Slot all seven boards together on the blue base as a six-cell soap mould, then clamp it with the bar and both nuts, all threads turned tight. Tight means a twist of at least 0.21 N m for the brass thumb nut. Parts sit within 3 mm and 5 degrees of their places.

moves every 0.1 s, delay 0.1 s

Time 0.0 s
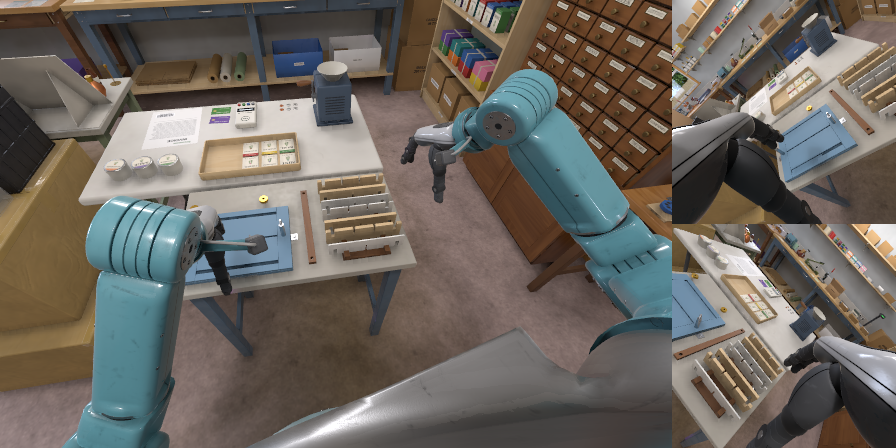C552 R543595354500600500463500593096t515488623i521606624m504606625e601583293 L454600311500600500537500407096t515512623i521394624m504394625e439603243

hold
B503502499
B509507495
B519515490
B528522485
B536528481
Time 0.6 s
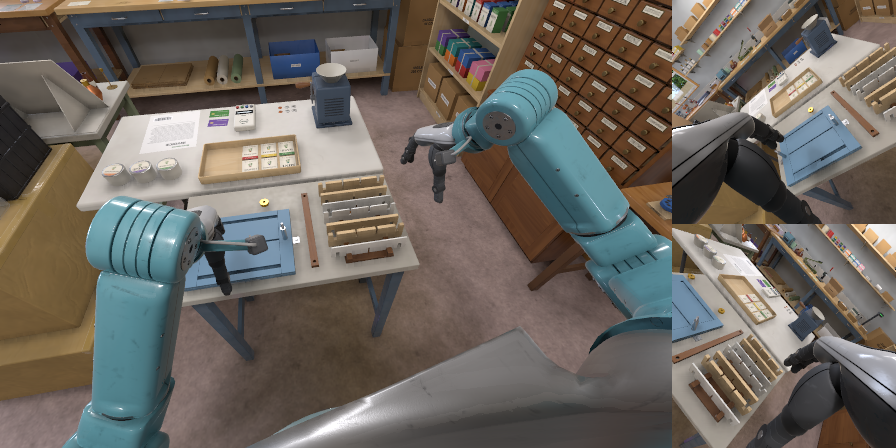C552 R543595355500600500463500593096t515488623i521606624m504606625e602583293 L454599311500600500537500407096t515512623i521394624m504394625e440603242

B542532477
B547535475
B550537473
B551538473
B549538473
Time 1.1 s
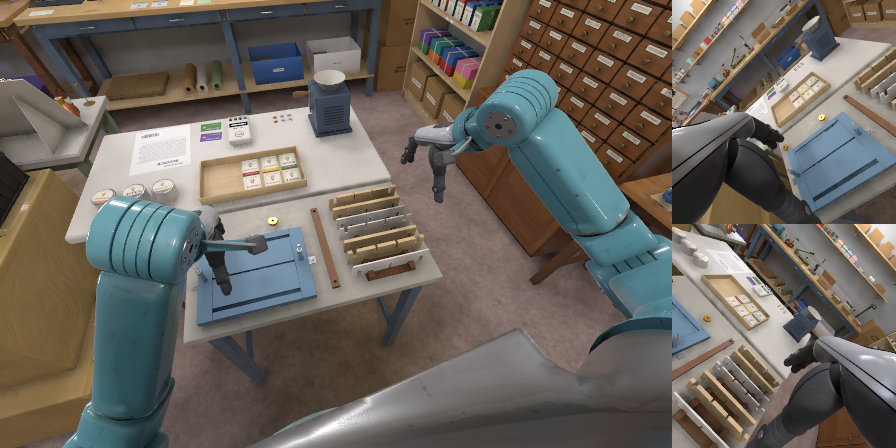C552 R543595354500600500463500593096t515488623i521606624m504606625e604583292 L454600311500600500537500407096t515512623i521394624m504394625e442603241

B546536475
B542532477
B536527480
B529522484
B520516489
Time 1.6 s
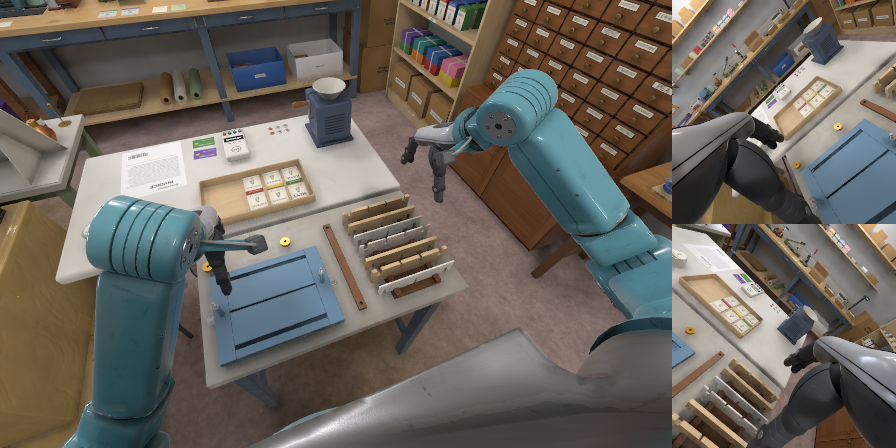C552 R543595354500600500463500593096t515488623i521606624m504606625e602583292 L454600310500600500537500407096t515512623i521394624m504394625e440603243

B511509494
hold
hold
hold
hold
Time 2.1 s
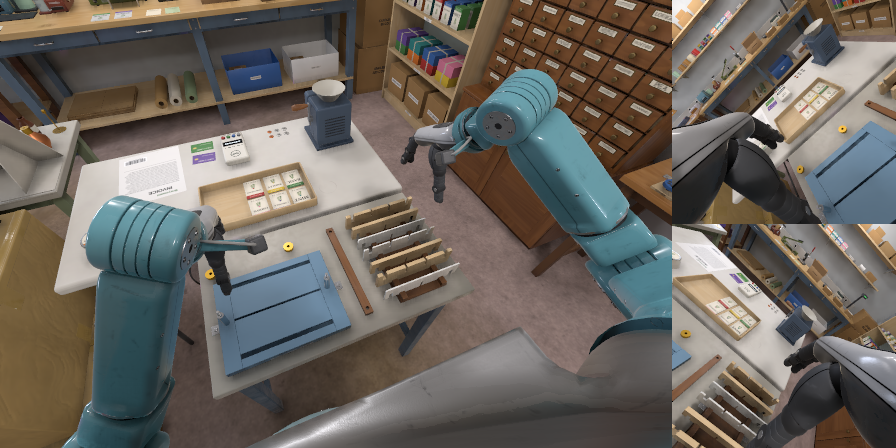C552 R543595354500600500463500593096t515488623i521606624m504606625e601583293 L454599311500600500537500407096t515512623i521394624m504394625e439603243

hold
hold
hold
hold
R500504500e501502500 L500504500e495503502
R500511500e503508501 L500511500e496510502
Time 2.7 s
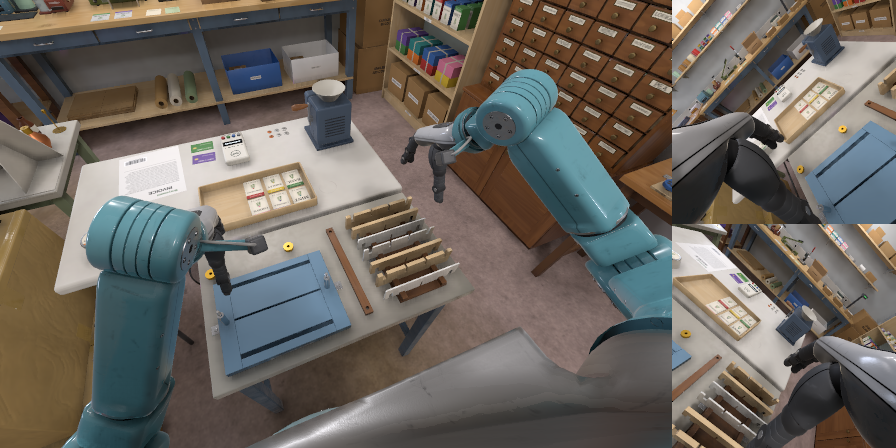C552 R543595354500600500463500593096t515488623i521606624m504606625e601583293 L454600311500600500537500407096t515512623i521394624m504394625e439603243

R500519500e504514502 L500519500e502520501
R500525501e504519501 L500525501e508526498
R500529500e504521499 L500529501e511528495
R500526500e504519500 L500525500e510526497
R500522500e503518502 L500522500500500500500e509524499
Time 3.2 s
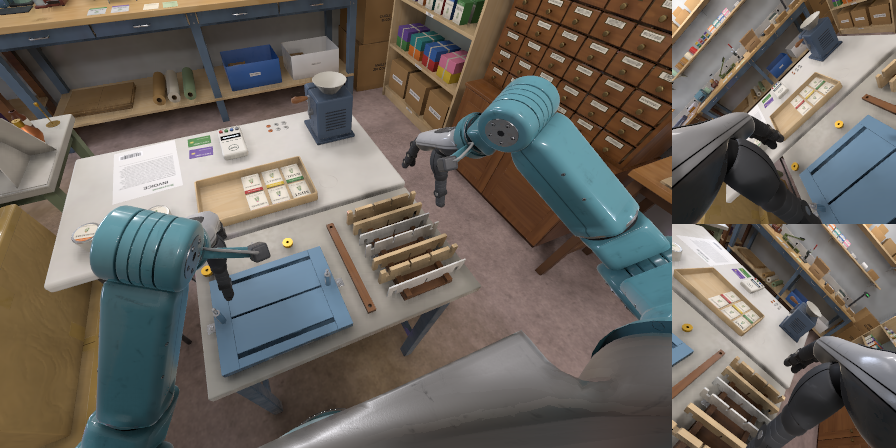C552 R544596353500600500463500593096t515488623i521606624m504606625e604583291 L455601309500600500537500407096t515512623i521394624m504394625e441606240

R500521500e503518502 L500521500e509523500
R500521500e503518503 L500520500e508523501
R500520500e503518503 L500520500e508523501
R500518500e503517503 L500519500e508523502
R500514500e504514505 L500514500e506521506
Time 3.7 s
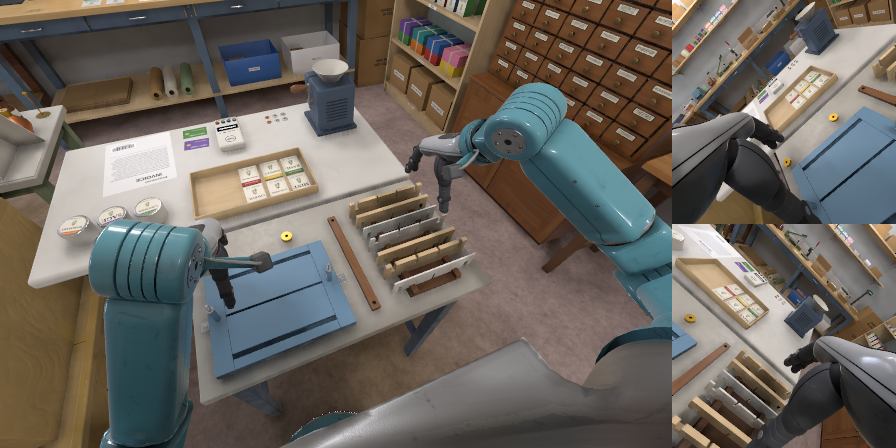C552 R545597350500600500463500593096t515488623i521606624m504606625e607580289 L456601306500600500537500407096t515512623i521394624m504394625e447606237

Re504506504 L500506499e504512505
hold
R500499499
hold
hold
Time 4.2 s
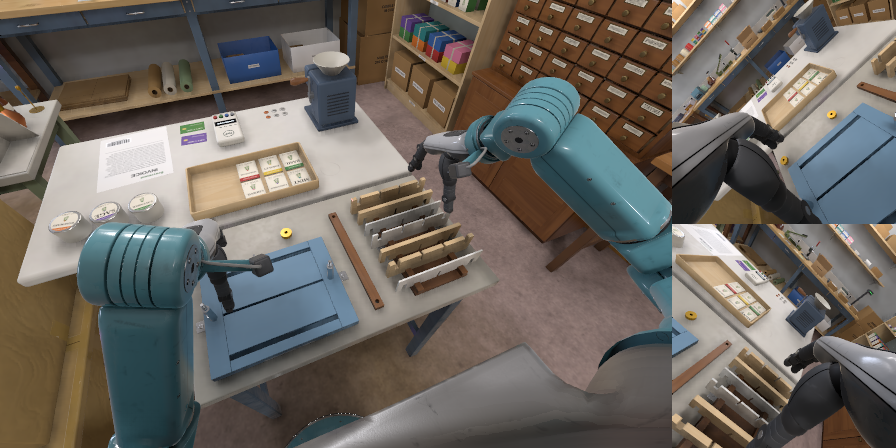C552 R545594348500600500463500593096t515488623i521606624m504606625e609577288 L457599304500600500537500407096t515512623i521394624m504394625e450605237

hold
hold
Ri501500500m501500500
Ri502500500
Ri502500500m502500500
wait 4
R499504507t500501500i500495501m500498500 L492501497500501500500
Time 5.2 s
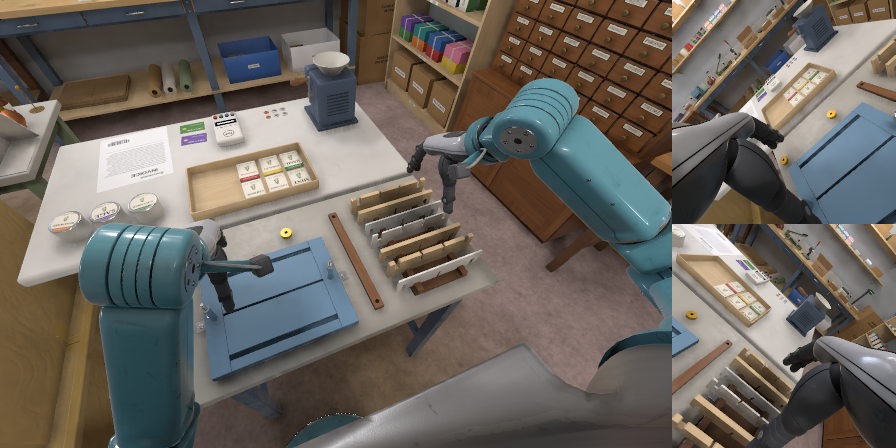C552 R545594348500600500463500593096t515488623i523605624m506606625e609578288 L457599304500600500537500407096t515512623i521394624m504394625e450605237

R498508513t500507501i500490501m500493500 L484501495500503500500
R496510517t500512501i501486501m500488500 L479500493500504500500
R496511518t500515501i501488500m500488500 L477500492500504500500e482503493
R496513521t500513500i500489500m500488500 L475500491500504500500e476503492
R495514524t500512500i500489500m500488500 L473500490500504500500e468501491
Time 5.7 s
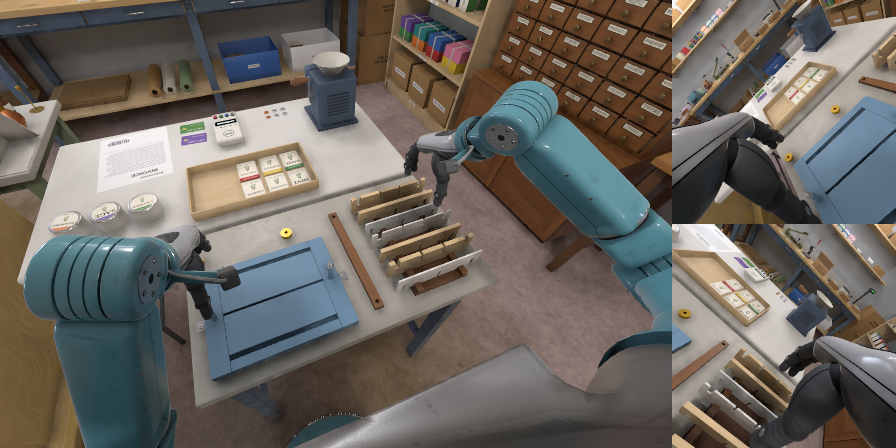C552 R544598354500600500463500593078t515500624i524591626m506595625e606579291 L448599301500600500532500405096t515512623i521394624m504394625e444607234

R494515525t500513500i500489500m500488500 L471500490500504500500e460498489
R495515525t500513500i500489500m500488500 L471500490500505500500e456496486
R495515525t500510500i500488500m500488500 L471500490500505500500e456493484
R495515526t500509500i500488500m500488500 L471500490500504500500e463493482
R495515525t500509500i500494500m500489500 L471500490500504500500
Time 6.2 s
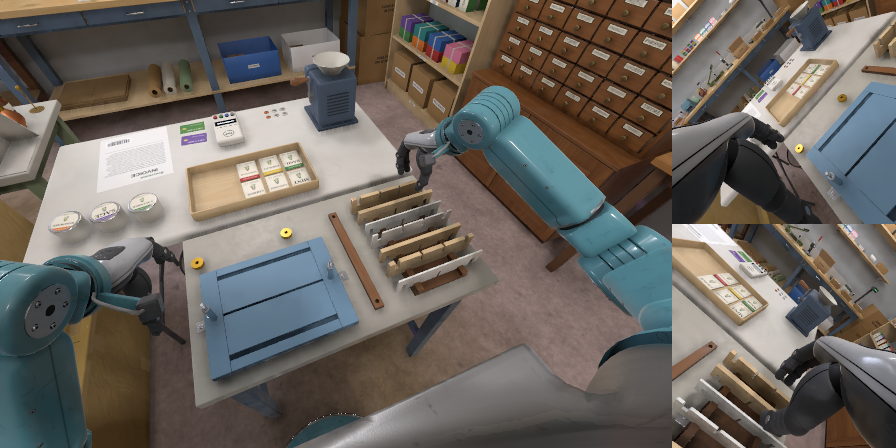C552 R541606368500600499463500593041t515519624i524573626m506576625e598582296 L433599295500600500524500403096t515512623i521394624m504394625e423605227

R495516525t500508500i500496500m500495500 L472500490500505500500
R495515525t500504500m500496500 L472500490500505500500
R495515524t500502499i500497499m500498499 L471501490500505500500e478493480
R496516520t501510497i499494498m500493498 L471501489499504500500e473489477
R497518517t500501500i499500500m500499500 L471500489500504500500
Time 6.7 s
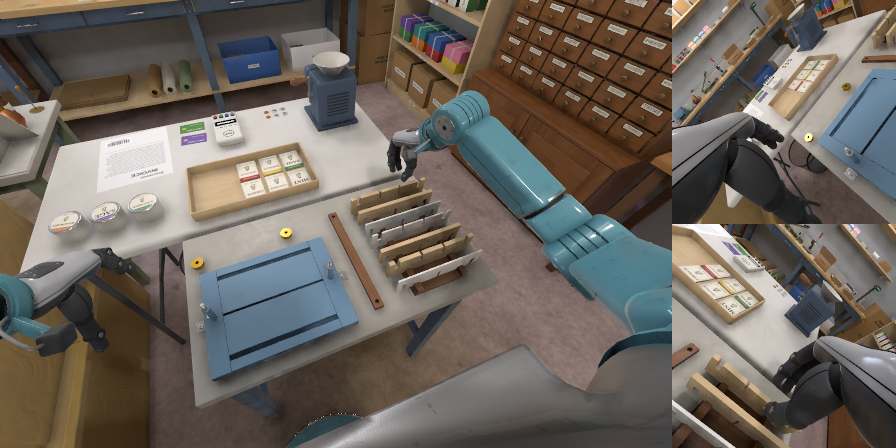C552 R539615381500600499463500593022t515528624i524565625m506565625e589583302 L418599290500600500515500401096t515512623i521394624m504394625e411603217

R498518515i500502501m500501501 L471500490500505500500
R498518512500499500500 L472500491500505500500
R498516508 L475500491500504500500
R499514504 L478500492500503500500
R500513502 L482500493500503500500
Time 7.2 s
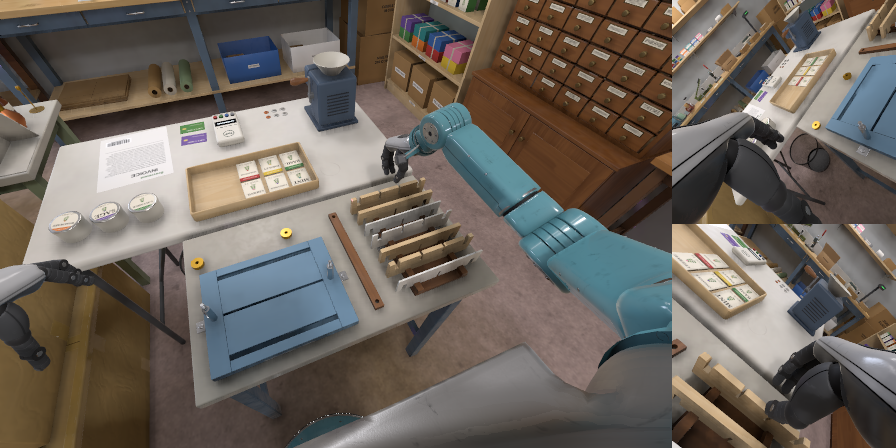C552 R537624388500600499462501593020t515529624i524565626m506564625e583584304 L403599284500600500507500400096t515512623i521394624m504394625e403598206

R499513502 L485500495
R499509501 L491501497500501501500
R500503500
hold
hold
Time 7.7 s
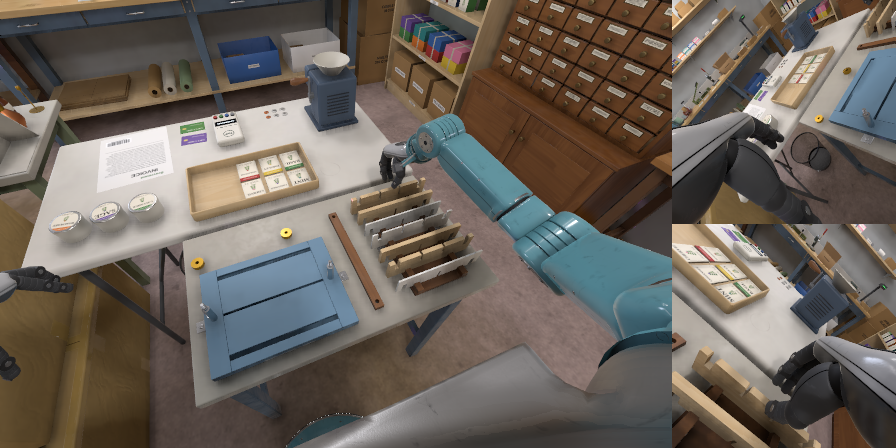C552 R537629389500600499462501593020t515529624i524565626m506564625e581585304 L397599282500600500503500400096t515512623i521394624m504394625e401597203

R501508500501501500500
R501516501
R500519500
R500518500
R500518500
